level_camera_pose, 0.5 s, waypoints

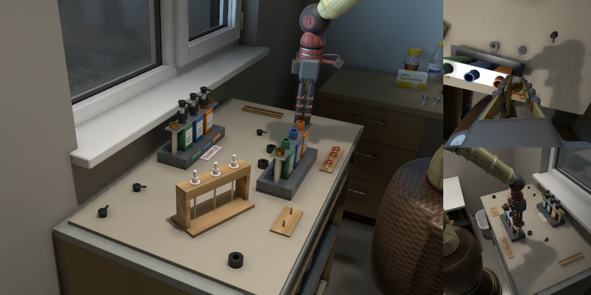R 259 496 1167, 0 100 0, 16 0 99, 24. Base. Camera 655, 2 47 88, 100 -3 0
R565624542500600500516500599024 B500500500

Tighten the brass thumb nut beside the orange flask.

R566624543500600500596500527014
